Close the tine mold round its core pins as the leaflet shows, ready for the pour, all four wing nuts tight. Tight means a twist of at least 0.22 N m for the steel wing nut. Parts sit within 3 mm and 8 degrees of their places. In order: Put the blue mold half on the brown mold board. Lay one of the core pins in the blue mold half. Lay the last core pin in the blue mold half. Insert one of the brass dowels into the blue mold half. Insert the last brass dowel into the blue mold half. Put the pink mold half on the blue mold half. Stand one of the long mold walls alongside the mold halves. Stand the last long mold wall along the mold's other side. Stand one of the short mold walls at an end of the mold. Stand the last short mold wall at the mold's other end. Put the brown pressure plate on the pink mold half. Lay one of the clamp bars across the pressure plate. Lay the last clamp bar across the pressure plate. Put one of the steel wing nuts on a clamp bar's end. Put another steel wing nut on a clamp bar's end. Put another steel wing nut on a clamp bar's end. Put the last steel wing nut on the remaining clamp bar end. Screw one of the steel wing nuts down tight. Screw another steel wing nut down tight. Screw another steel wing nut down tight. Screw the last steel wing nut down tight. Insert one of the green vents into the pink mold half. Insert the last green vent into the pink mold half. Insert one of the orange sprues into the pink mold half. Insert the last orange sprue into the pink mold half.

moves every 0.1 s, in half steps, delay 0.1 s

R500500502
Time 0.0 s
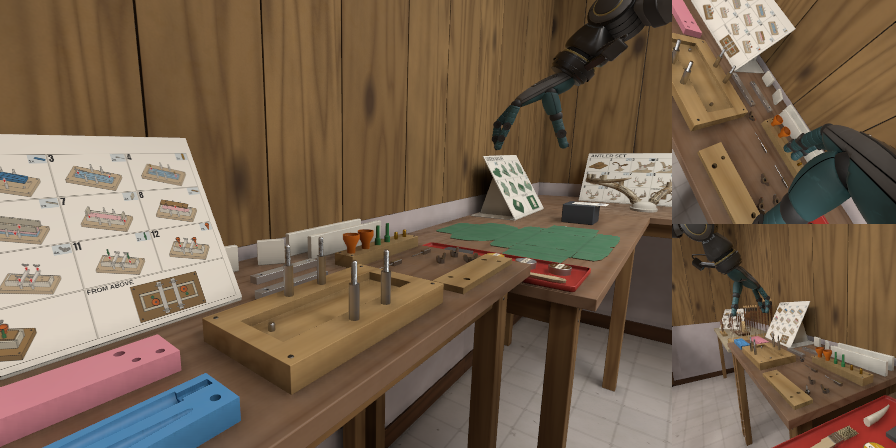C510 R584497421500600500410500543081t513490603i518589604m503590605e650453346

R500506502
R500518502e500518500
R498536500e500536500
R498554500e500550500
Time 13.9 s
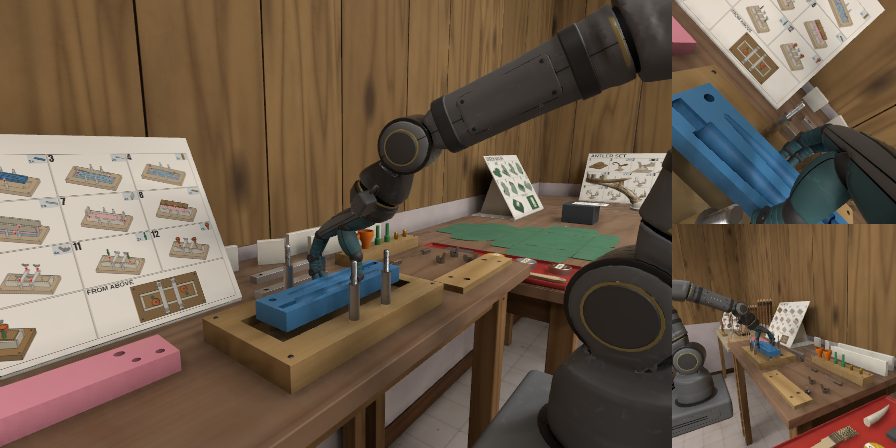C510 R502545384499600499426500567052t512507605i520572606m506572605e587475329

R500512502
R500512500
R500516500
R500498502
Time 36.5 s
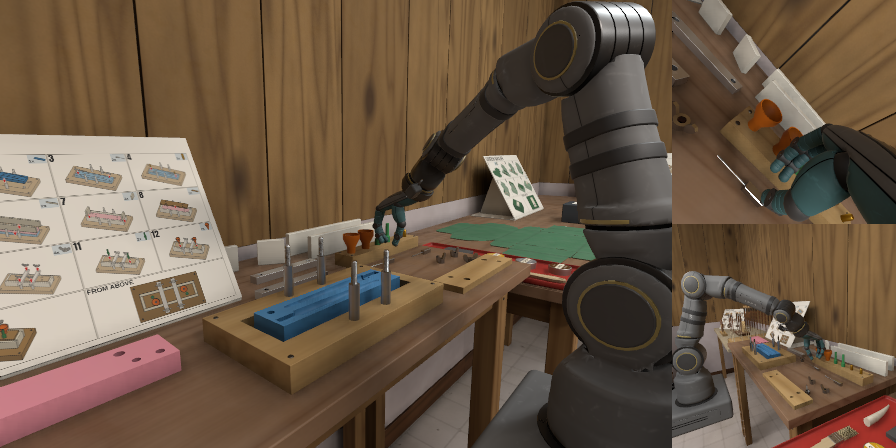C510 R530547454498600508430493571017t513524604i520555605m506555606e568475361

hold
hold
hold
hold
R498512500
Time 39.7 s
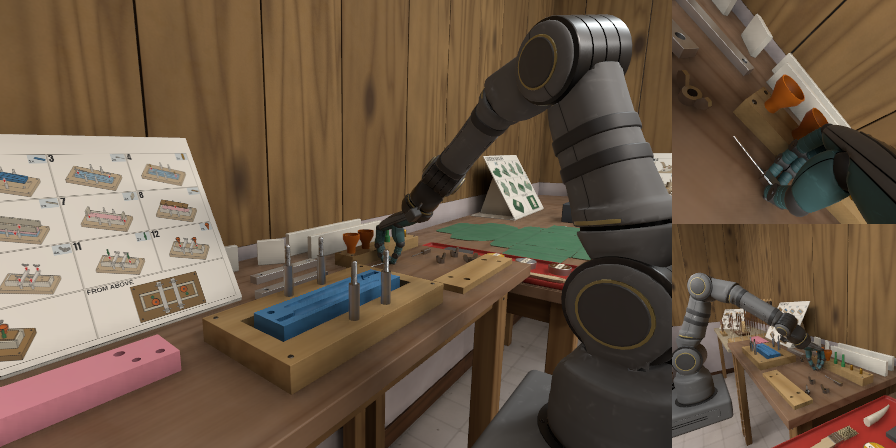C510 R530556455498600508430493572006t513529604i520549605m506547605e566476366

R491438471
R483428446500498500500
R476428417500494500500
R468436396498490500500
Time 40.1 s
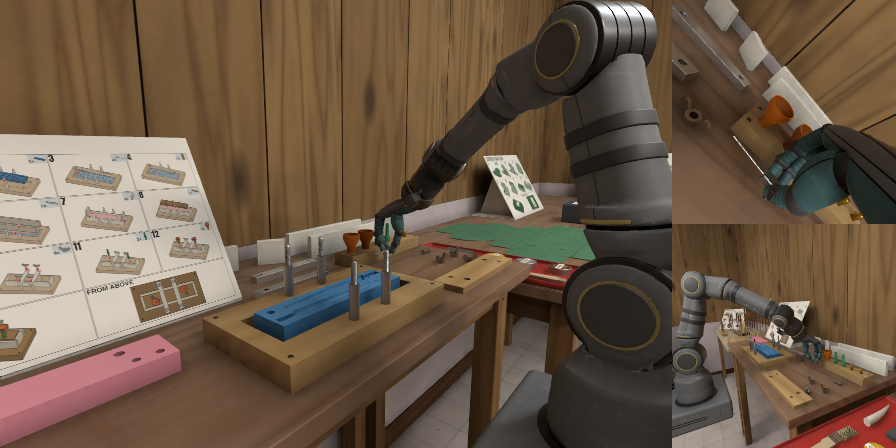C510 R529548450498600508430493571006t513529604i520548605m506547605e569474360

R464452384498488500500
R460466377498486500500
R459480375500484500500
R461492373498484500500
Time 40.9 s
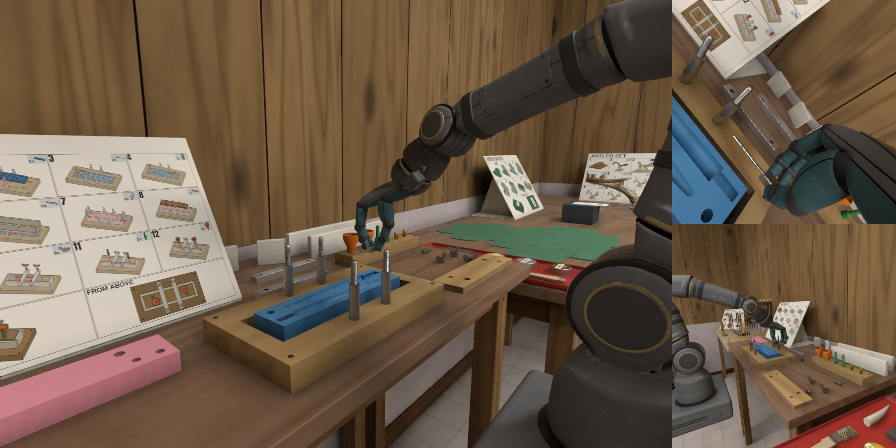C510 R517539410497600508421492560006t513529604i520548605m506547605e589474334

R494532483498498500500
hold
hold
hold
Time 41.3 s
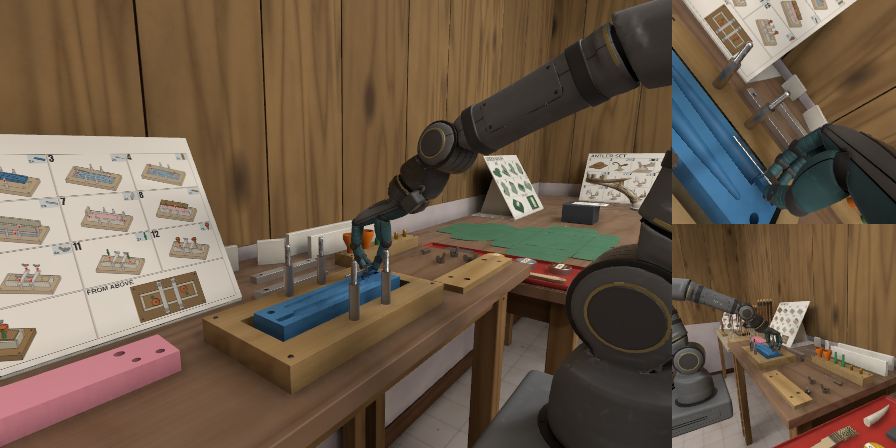C510 R515544405497600508420493559006t513529604i520548605m506547605e590474333

hold
R502500502
R502502504498496504500
R502504504498494504500
R502506502
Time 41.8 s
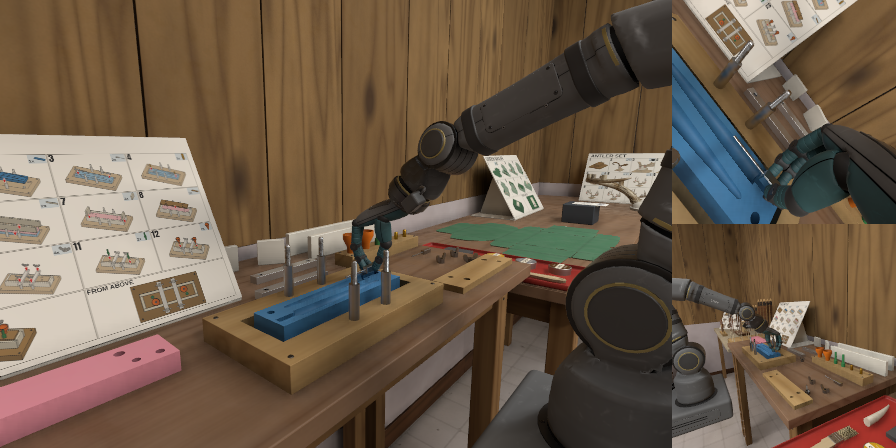C510 R516544405496600507420493559006t513529604i520548605m506547605e590474333

R500508502
R500508502
R500508502
hold
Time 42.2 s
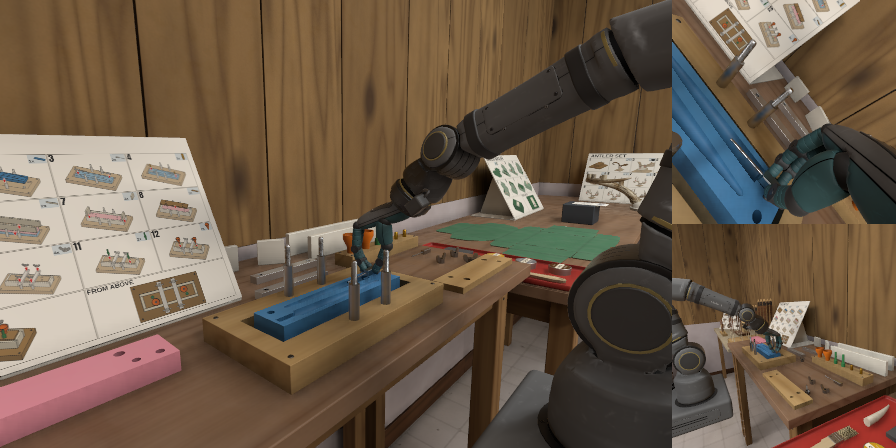C510 R516546405495600506418492557006t513529604i520548605m506547605e590474335

R500500502t499511497
hold
hold
hold
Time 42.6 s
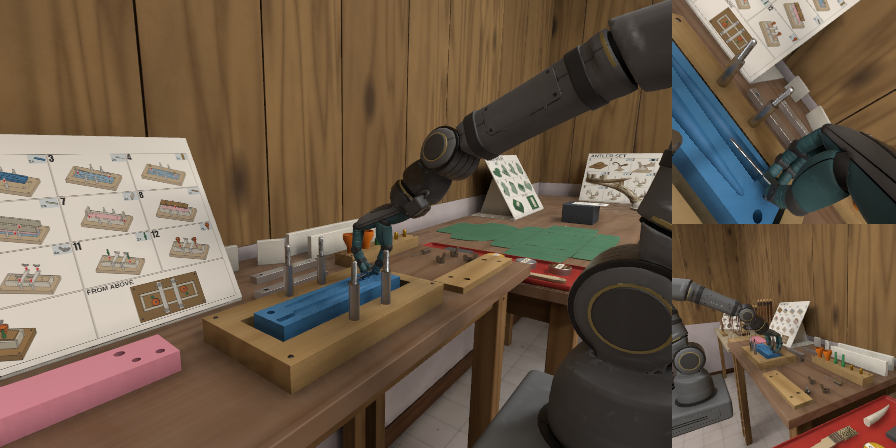C510 R516546405495600506418492557005t513530604i520548605m506547605e590474335

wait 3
R500500500498502500500
R500498500498504500500
R498498500500506500500
R498498500500506500500
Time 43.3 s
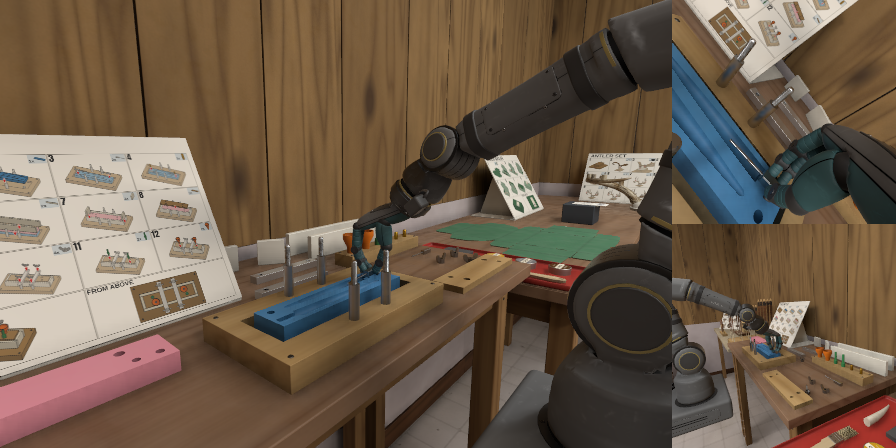C510 R516546405495600506419493558005t512530604i520548605m506547605e590474335

hold
hold
hold
R500502502
hold
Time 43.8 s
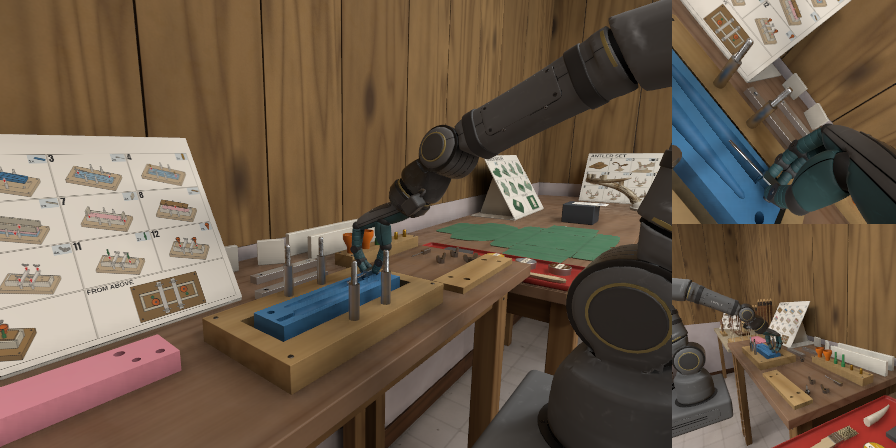C510 R516546405495600506420493560006t512529605i520548605m506547605e590474334

R500504502
hold
hold
R500502504496504502500
R500500504494508501500
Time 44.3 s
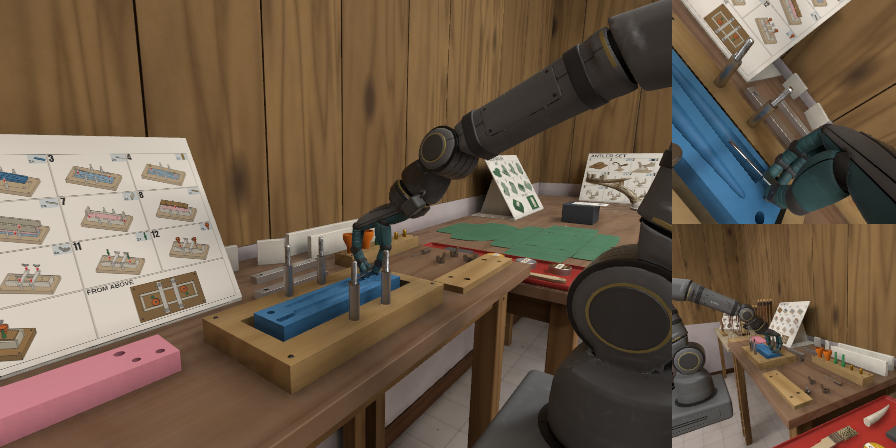C510 R516546405495600506421493560005t512530605i520548605m506547605e590474334

R500500504494508501500
R500502502
R500502502
hold
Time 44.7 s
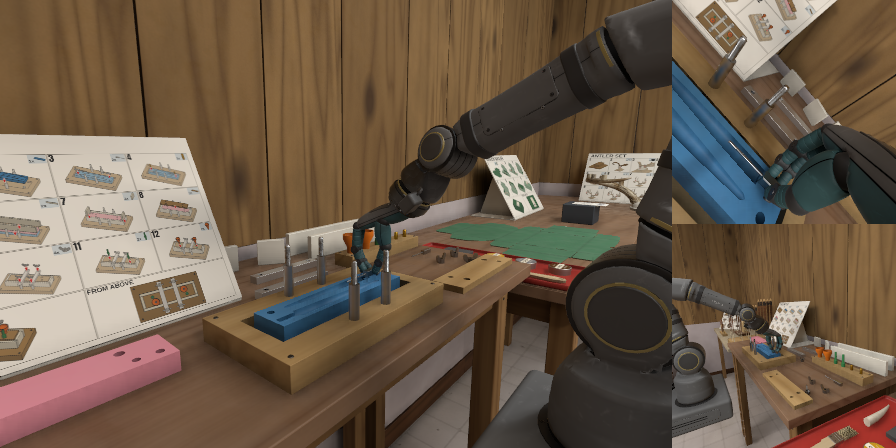C510 R516546405495600503423494563005t512529605i520548605m506547605e589474334

hold
Rt500506499i500498500m500497499
Rt499500500i500500501m500499500
Rt500499500i500501500m500501500
Rt500498499i500501499m500501499
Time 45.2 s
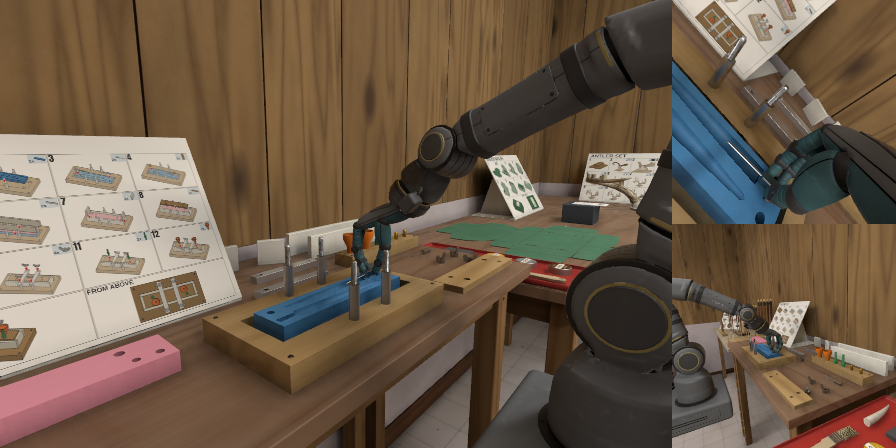C510 R516546405495600503423494563007t512529605i520549606m506548606e589474334

Rt500497500i500502499m500502499
Rt500496500i500503500m500503500
Rt500492500i500506500m500508499
Rt500491501m499506500
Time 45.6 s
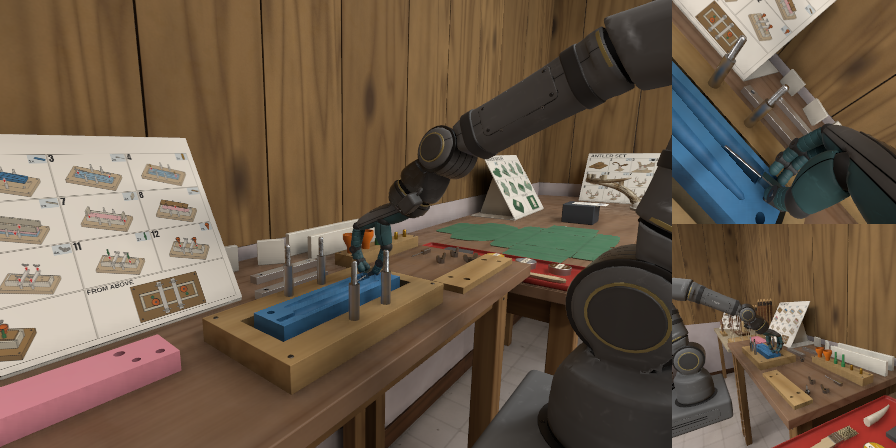C510 R516546405495600503423494563011t512528604i520552605m506551606e589474334

Rt501491501i500503500
hold
R500492502
R500474500t501495501
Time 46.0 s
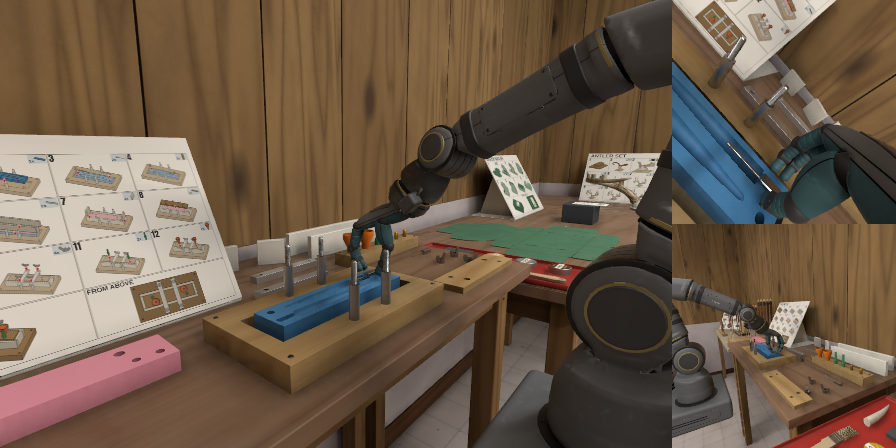C510 R516546405495600503423494563021t513522604i520556605m505556605e589474334

R505454511t500497500
R515444530500502500500t500502500
R532450560500502498500t500504500
R549464591502502498500
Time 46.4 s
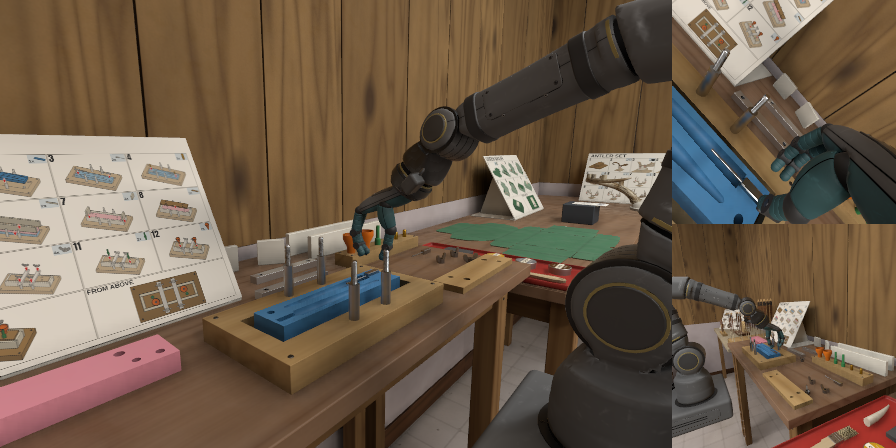C510 R517538407495600503423494564024t513520605i520556605m505556605e590475333

R561480615502502496500
R569490628502504496500
R571496632502504496500
R573498632504504496500
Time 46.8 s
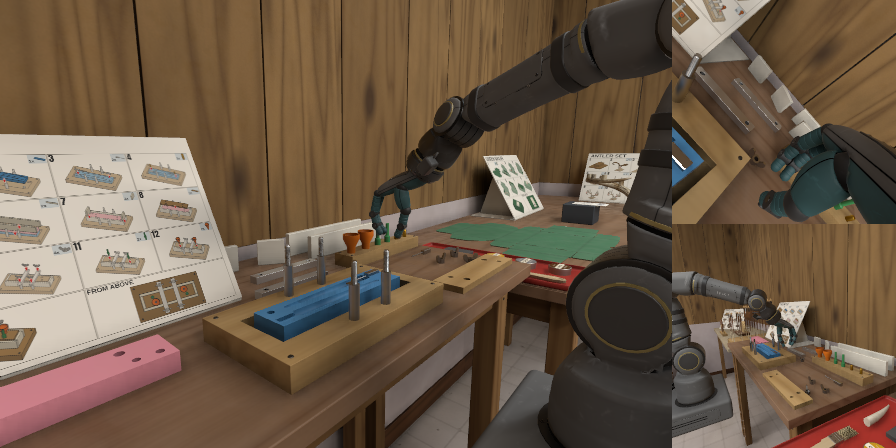C510 R528535427497600504424495565021t513522605i520556605m505556605e586473340

R573502634504504496500
R573506634504504496500
R573514634
R573524630504502498500
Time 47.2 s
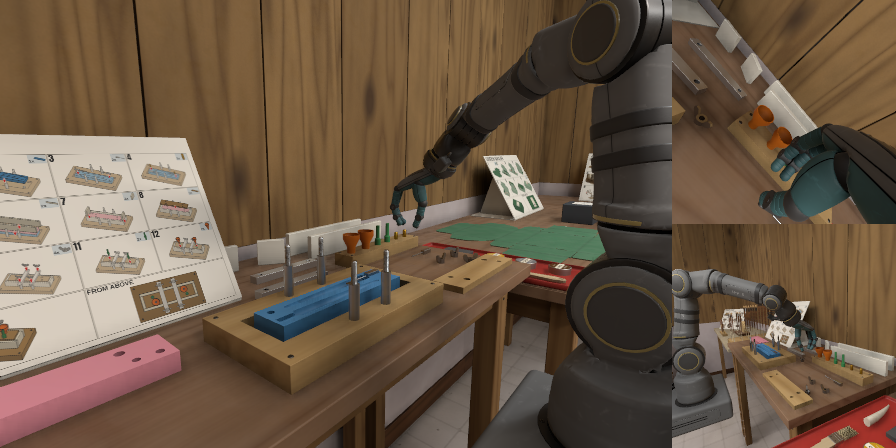C510 R540535450499600505425495566021t513522605i520556605m505556605e574473355

R570538622
R563554609
R548564583
R529566551
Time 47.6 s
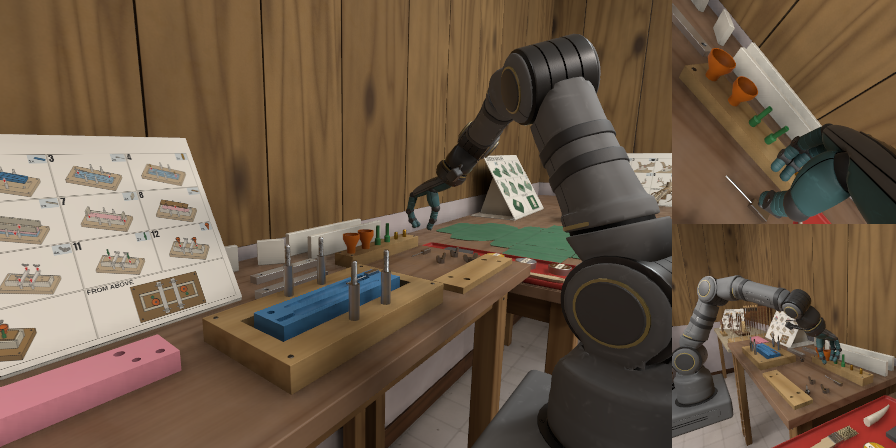C510 R552542471499600506425495566021t513522605i520556605m505556605e565480374

R512552523
hold
hold
hold
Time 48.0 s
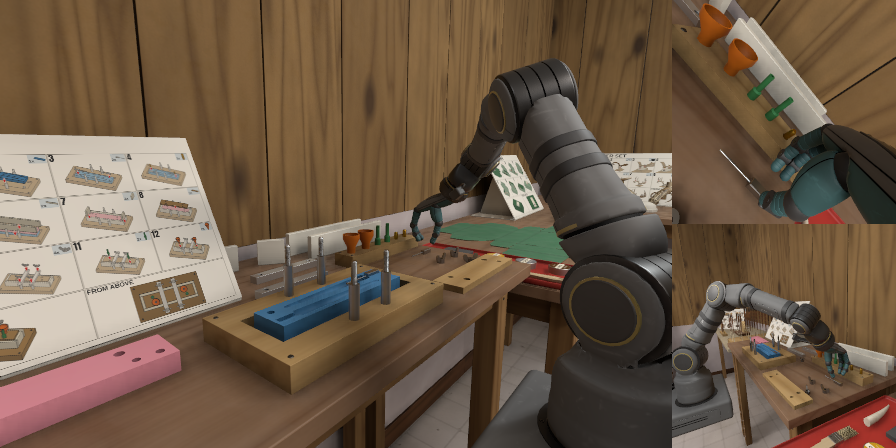C510 R555550475499600507426495567021t513522605i520556605m505556605e565485382

R500500500
hold
R500506500
R498518500
R498530500
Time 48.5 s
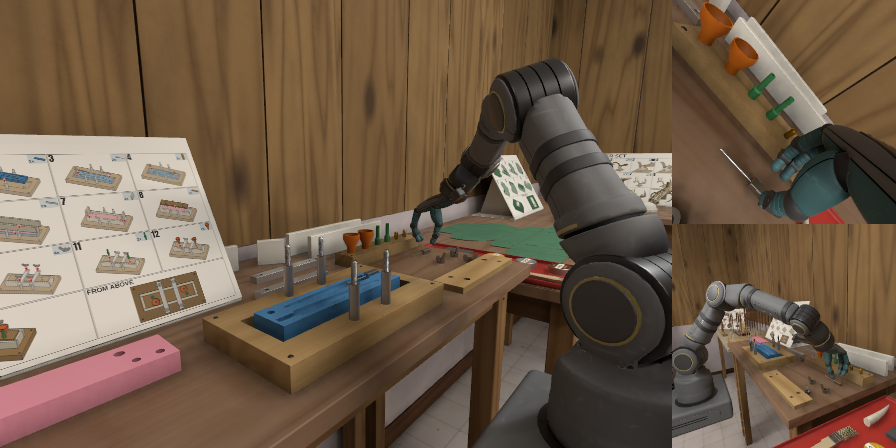C510 R555551475499600507426495567021t513522605i520556605m505556605e565485382

R500534500
R500528500
R500516500
hold
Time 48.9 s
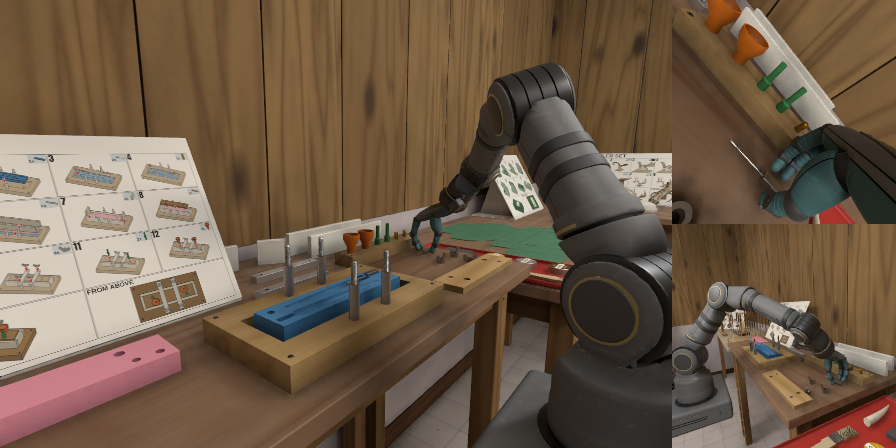C510 R555556475499600507426495567021t513522605i520556605m505556605e564486384

hold
Rt500504500i500498500m500497500
Rt500506500i500496500m500495500
Rm500495500
Rt500506499i500496500m500495499
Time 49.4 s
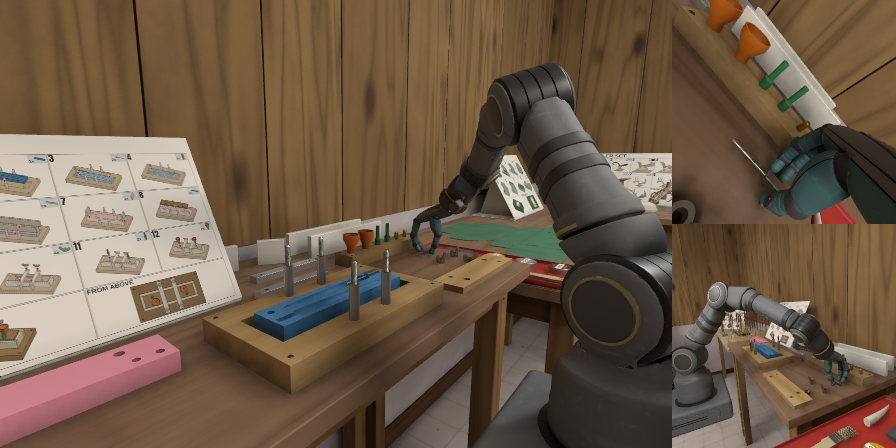C510 R555556475499600507426495567016t513525605i520554605m505554605e564486384

Rt500506499i500496500m500495499
Rt500505500i500496500m500495500
Rt500499500i500495500m500501500
Rt500503498i499499499m500499499
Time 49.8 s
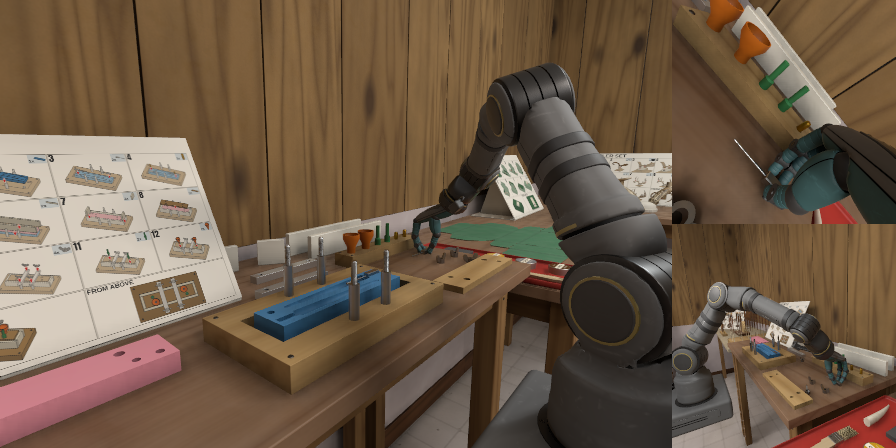C510 R555556475499600507426495567007t513529605i520550605m505549605e564486384

Rt501508497i499498499m500497498
Rt501512496i499497498m500495498
hold
Ri499495498
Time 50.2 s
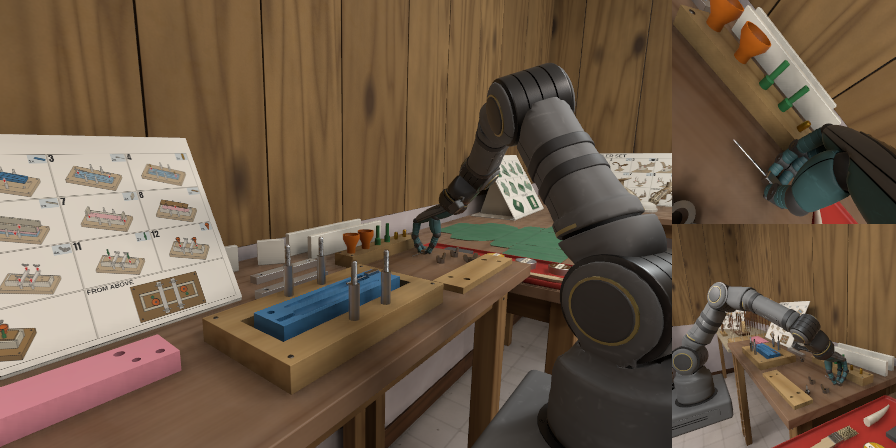C510 R555556475499600507426495567006t513531604i520549605m505549605e564486384

Rt501509497
hold
hold
hold
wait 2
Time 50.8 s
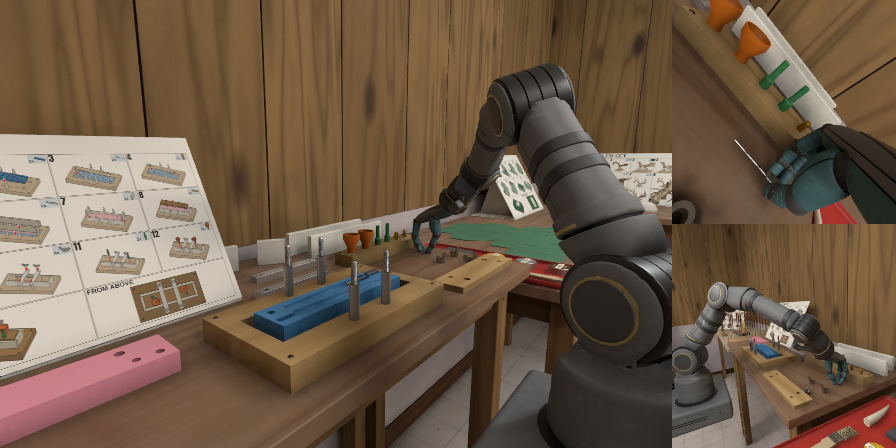C510 R555556475499600507426495567006t513531604i520549605m505549605e564486384

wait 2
R500496500
R500478500
R500452500500498500500
R498418498498486498500
R495396491498470498500
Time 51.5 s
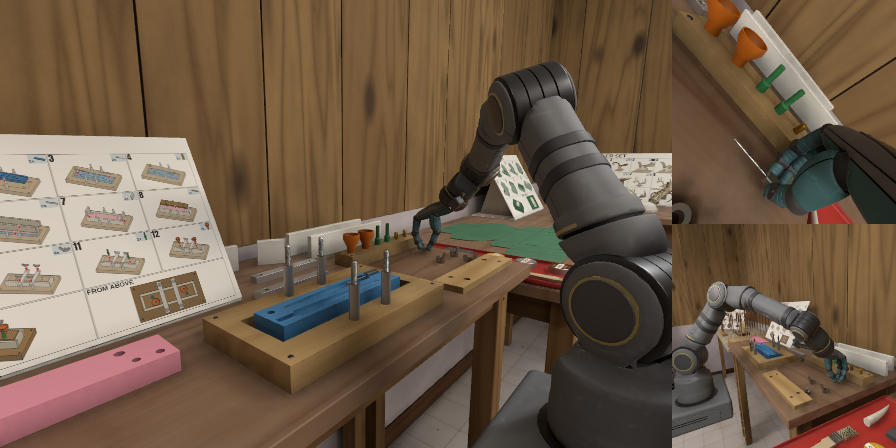C510 R554553475499600507425495566006t513531604i520549605m505549605e565485383

R485392472498450496500
R471402451496436496500
R459422427496428496500
R451442412496424498500
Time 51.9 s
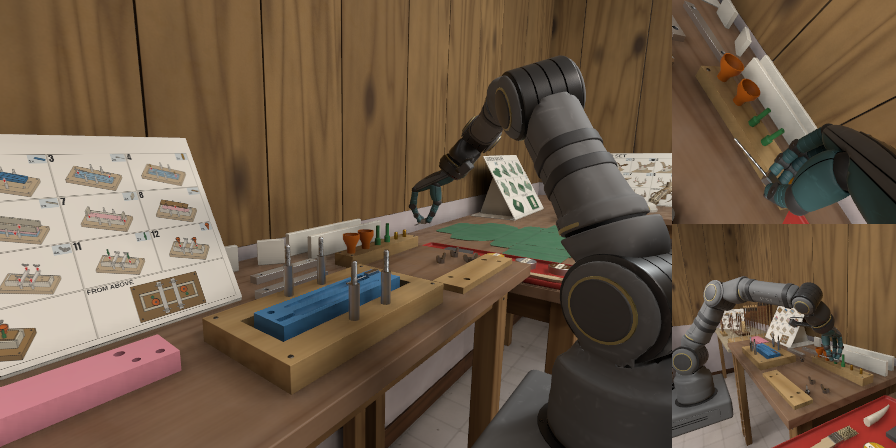C510 R552536471500600506411497546006t513531604i520549605m505549605e567484382

R446462402496422498500
R442474398496422498500
R441486393496424498500
R441492391494424497500
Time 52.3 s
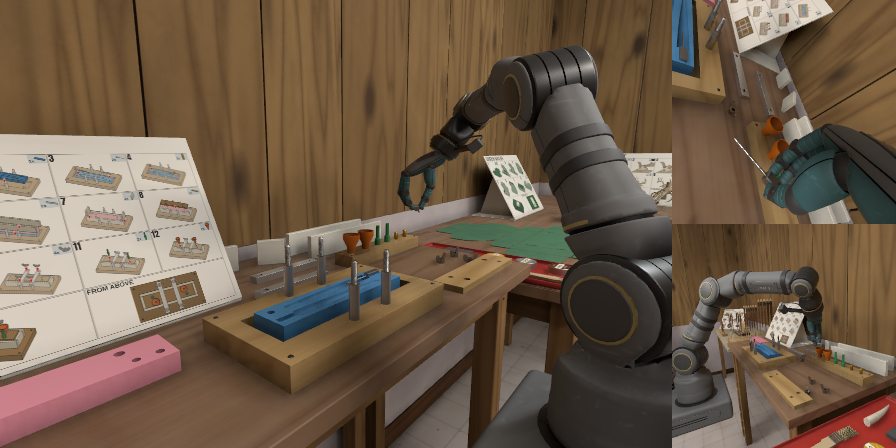C510 R543527455500600504400500502006t513531604i520549605m505549605e567481378

R441496391494424497500
R443500392494422497500
R443502392496422500500
R443504390496422500500
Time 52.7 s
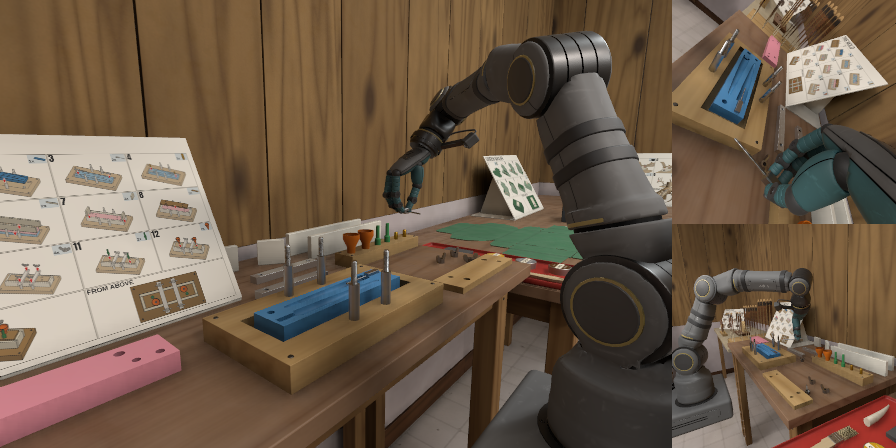C510 R534526436500600502409501458006t513531604i520549605m505549605e566479372

R443506390496424500500
R441508391494424499500
R441510393494424499500
R441512393494424499500
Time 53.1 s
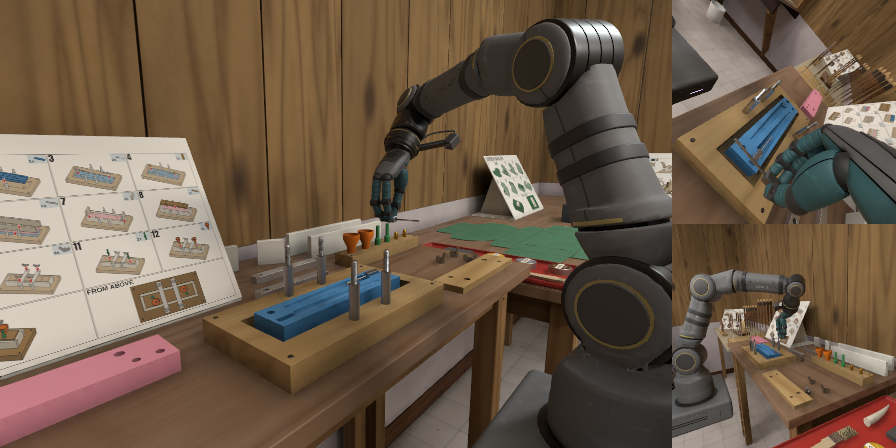C510 R524527417500600500437500422006t513531604i520549605m505549605e565477366

R440514395496424502500
R438518397496424502500
R436520399496424502500
R434522401496424502500
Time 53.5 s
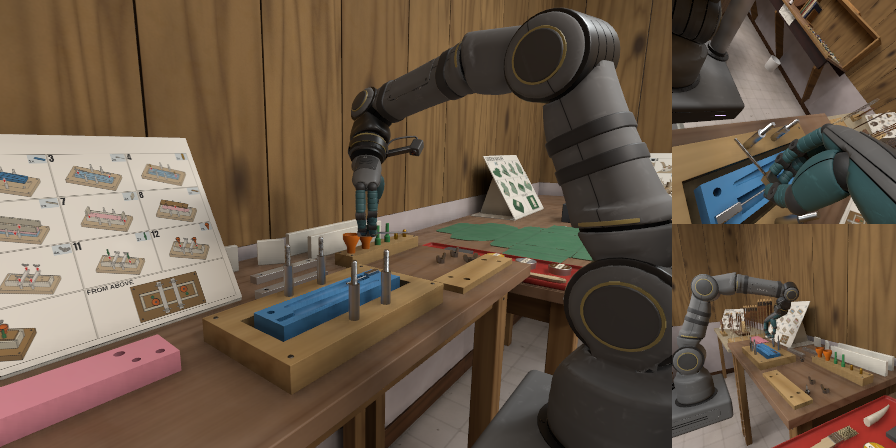C510 R513529399500600498479498402006t513531604i520549605m505549605e562476363

R429524404496424504500
R429526406494426503500
R427528408494426503500e436524493
R429530410496426504500
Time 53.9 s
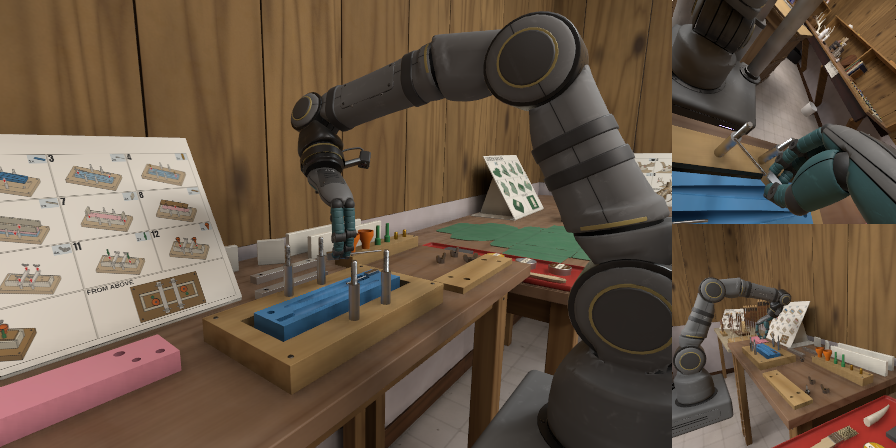C510 R501534381501600496525496403006t513531604i520549605m505549605e554478363

R434528421498432504500
R444528434498442504500
R466532458498456504500
R482536480498466504500
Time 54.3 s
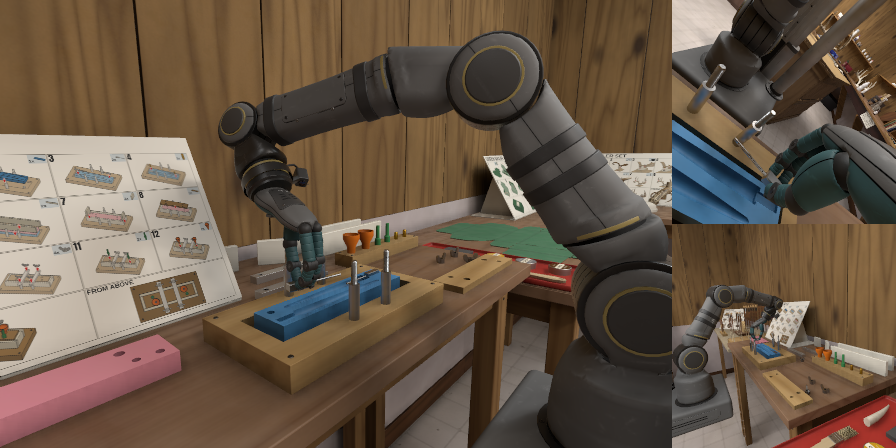C510 R490539367501600494562495422006t513531604i520549605m505549605e543484361

R496528496498480502500
hold
hold
hold
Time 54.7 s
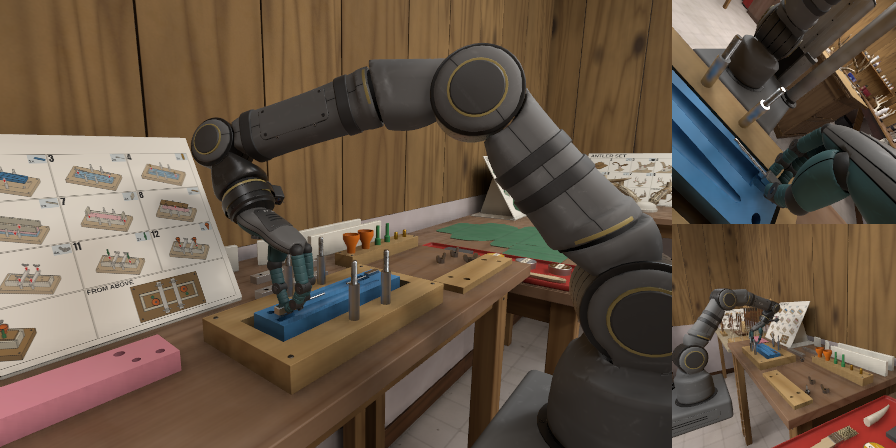C510 R487544364501600493574494433006t513531604i520549605m505549605e539486361

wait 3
R502498504
Rt500509497i500496499
hold
hold
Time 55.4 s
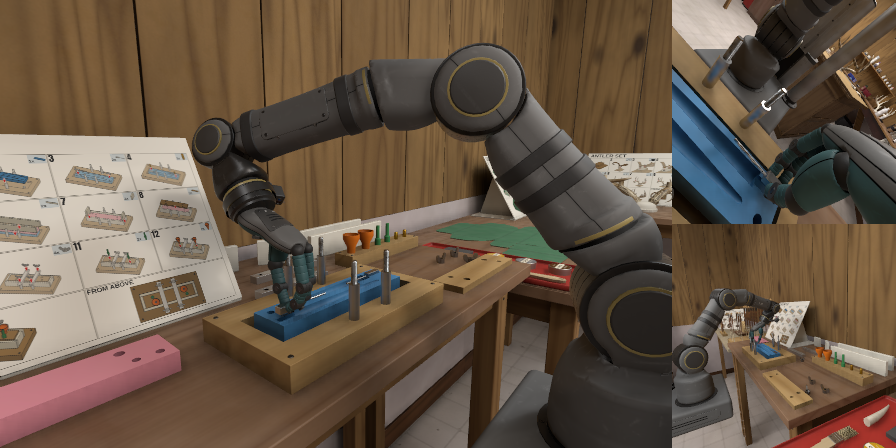C510 R488544364501600493574494432006t513531604i520549605m505549605e539486361

hold
R502500500500498502500
R502502502
R502504502500496504500
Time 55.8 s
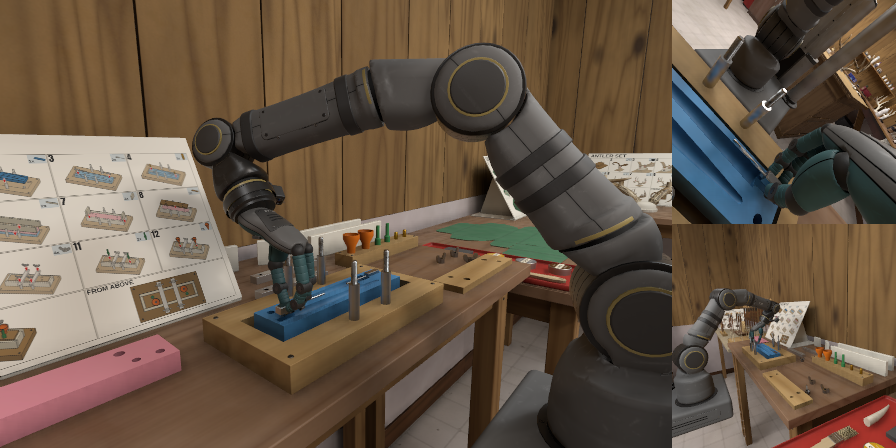C510 R488544364501600493574495433006t513531604i520549605m505549605e540486361

R502504504
R502504502
R502506502500498502500
R502506502
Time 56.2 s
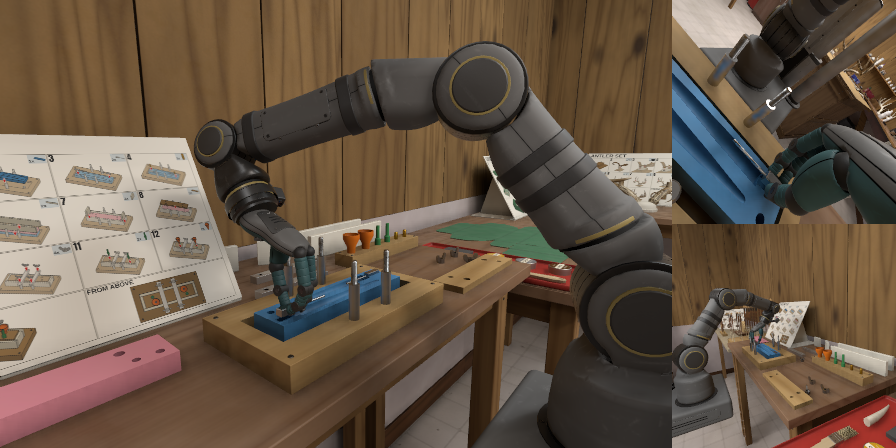C510 R488545364499600493575496434006t513531604i520549605m505549605e540486361

R502508502
hold
hold
R500498502
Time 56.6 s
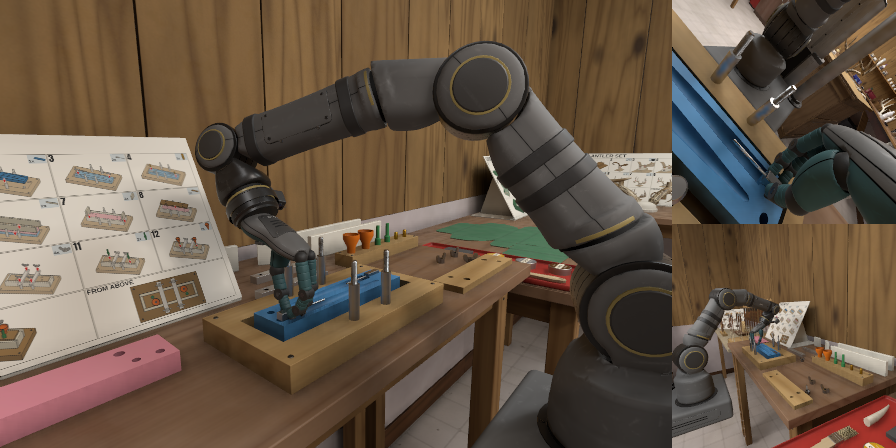C510 R488546365499600493575496434006t513531604i520549605m505549605e540485361

hold
hold
R502500500
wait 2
Rt501507498i499497499
Rt500502500i500499500m500499500
Rt500499500i500501500m500501500
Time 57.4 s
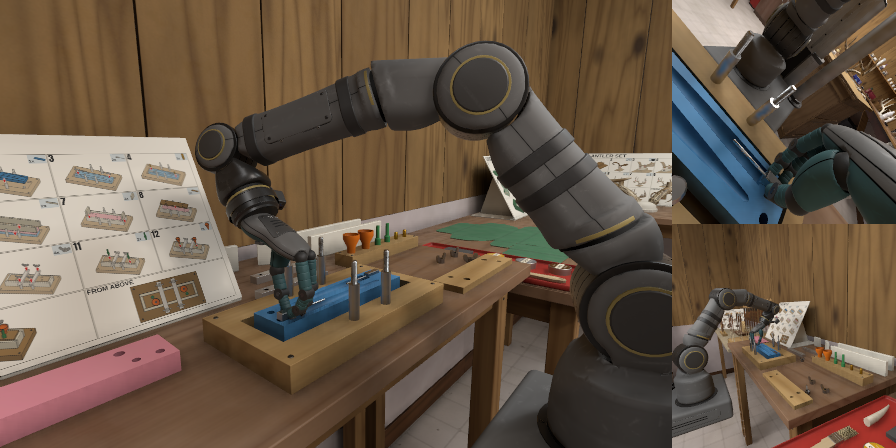C510 R488546365499600493575496434006t513531604i520549605m505549605e540485361

Rt500499500i500501500m500501500
Rt500498500i500502500m500502500
Rt500497500i500502500m500502500
Rt500495500i500504500m500504500
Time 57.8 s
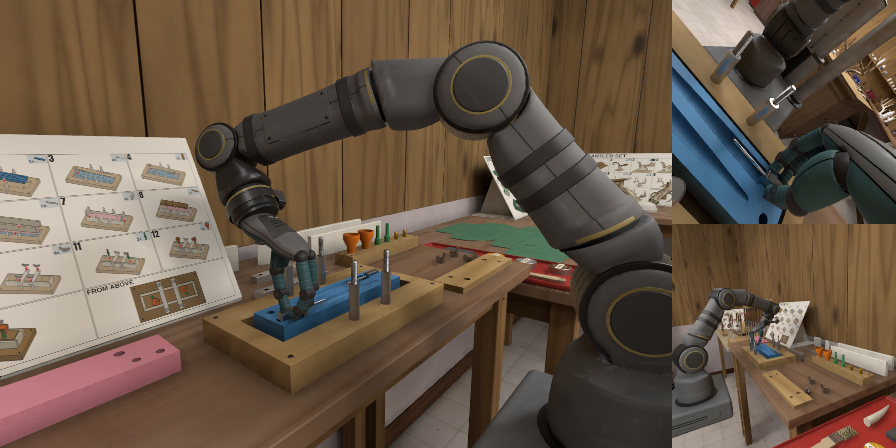C510 R488546365499600493575496434009t513530604i521552605m506551605e540485361

Rt500495500i500503500
Rt500495500
Rt500496500
R500496502500504500500
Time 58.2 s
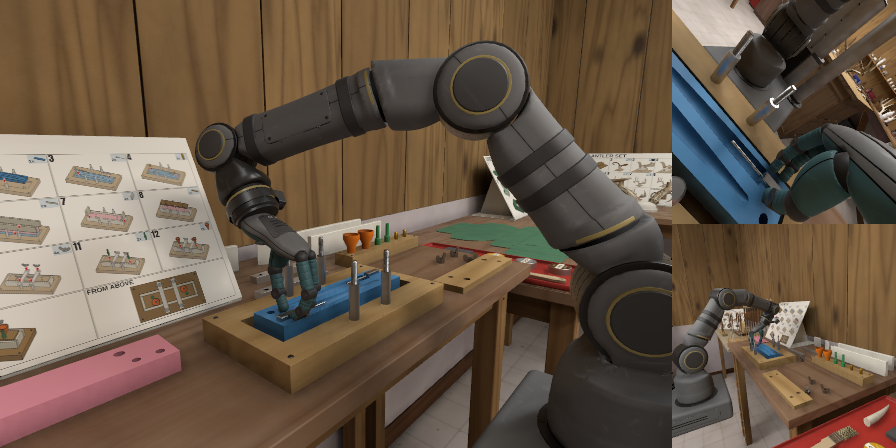C510 R488546365499600493575496434017t513526604i521555605m506555605e540485361

R500478502500516498500
R502454502500532498500
R515430514500552496500t500500501
R530416525500568496500
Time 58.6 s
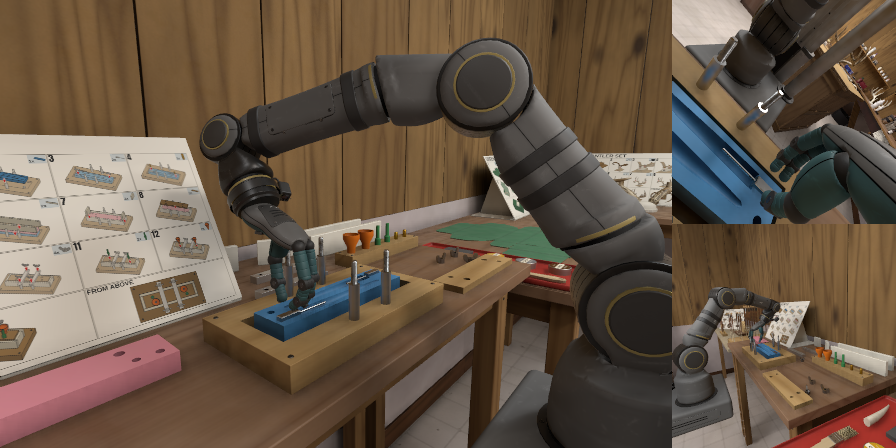C510 R488541365499600493567496426019t512523604i521555605m506555605e541485361

R550420543501576494500
R563430557501580494500
R571446568501580494500
R573456574500580496500
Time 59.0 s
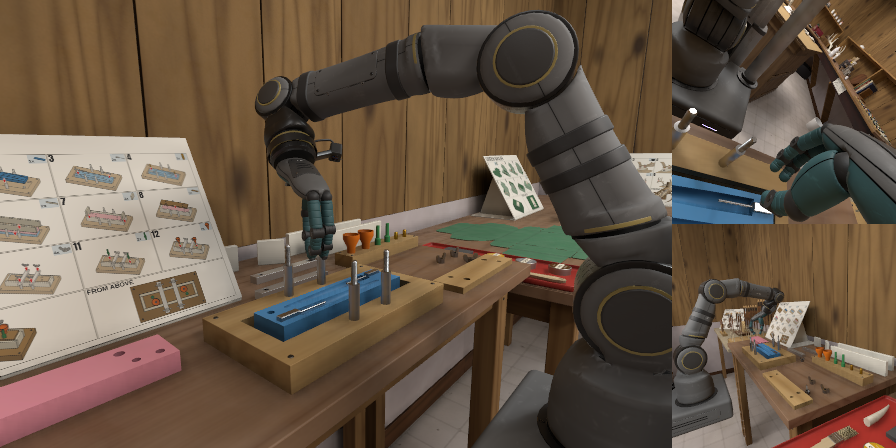C510 R496528372499600495527495404019t512524605i521555605m506555605e552479360

R574466578498580496500
R572472582498580496500
R572480586500580496500
R567486589501578494500
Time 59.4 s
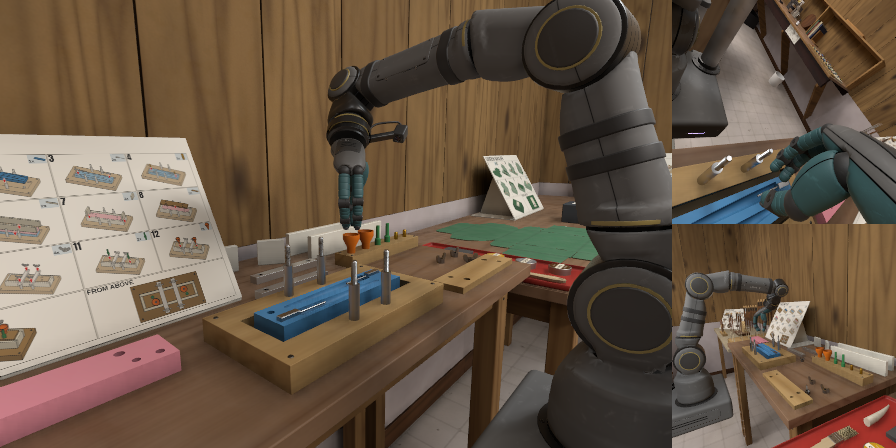C510 R509522386499600495479494402019t512524605i521555605m506555605e564474358

R563492595501578494500
R558496598501580494500
R554500602502580496500
R548504601502580496500
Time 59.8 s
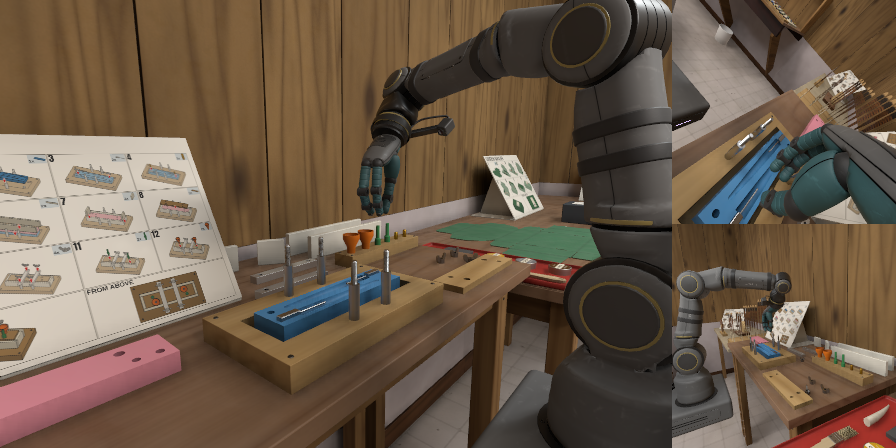C510 R520521402500600495435496424019t512524605i521555605m506555605e569473357

R543508605502580496500
R537510606502580496500
R535512608502580496500
R531512608502580498500
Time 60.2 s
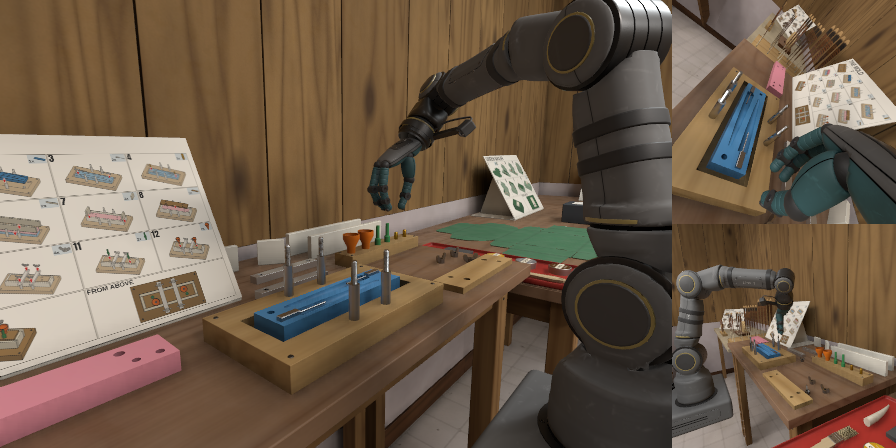C510 R527522420500600496407498463019t512524605i521555605m506555605e571474359

R527512609502580498500
R525512609502580498500
R521510611502580496500
R521508611502580496500
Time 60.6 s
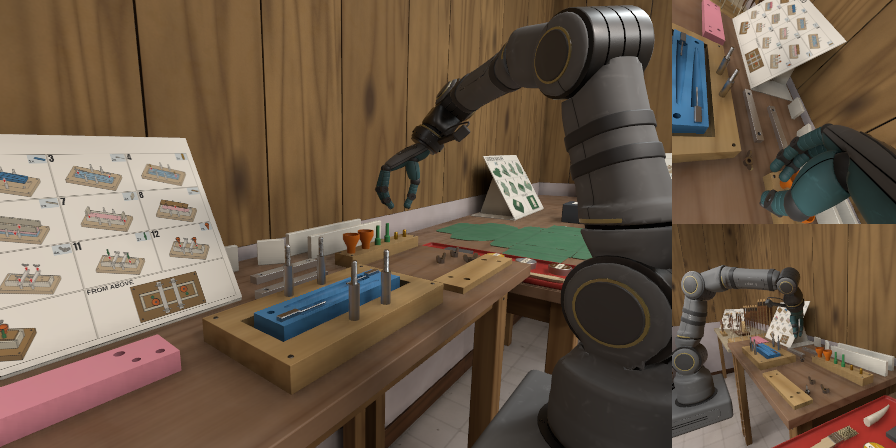C510 R532524439499600497401500511019t512524605i521555605m506555605e570475363

R519504612502580498500
R517502612504580498500
R515504612504580498500
R513506612504582498500
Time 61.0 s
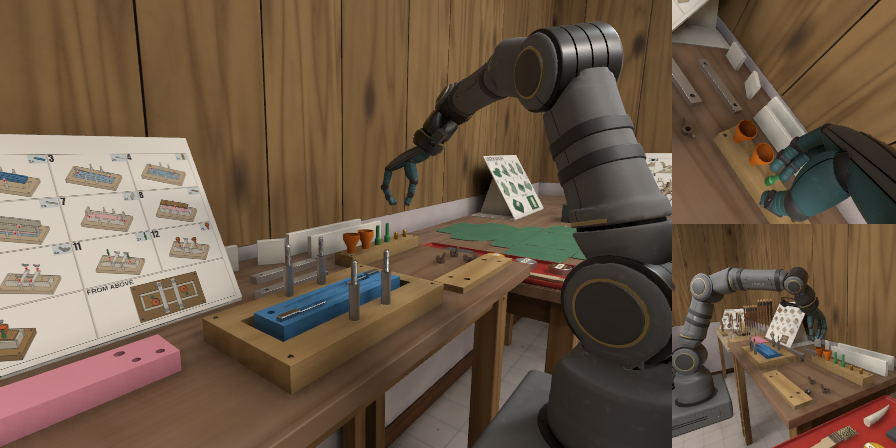C510 R536525459500600497417501556019t512524605i521555605m506555605e567477369

R511514612504582498500e455536548
R509524607504580498500e449544551
R506546593502580496500e443546544
R505566573502578498500e442544534
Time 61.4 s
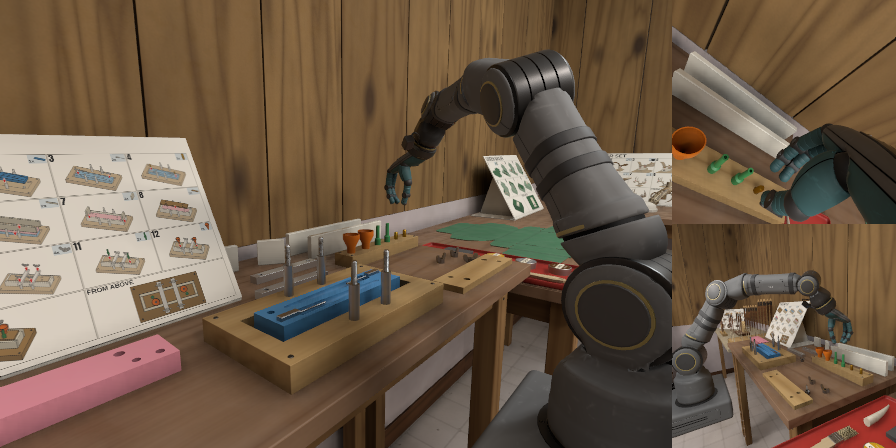C510 R539528478499600498454501589019t512524605i521555605m506555605e560483378

R501576544504568498500
R500570522504554498500
R497546506504534498500
hold
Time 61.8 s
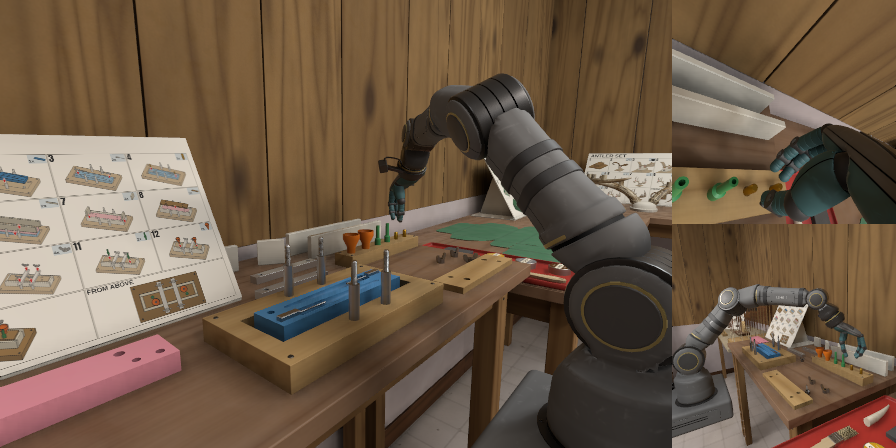C510 R539540486500600499491501600019t512524605i521555605m506555605e551490382

hold
hold
hold
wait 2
R498500500
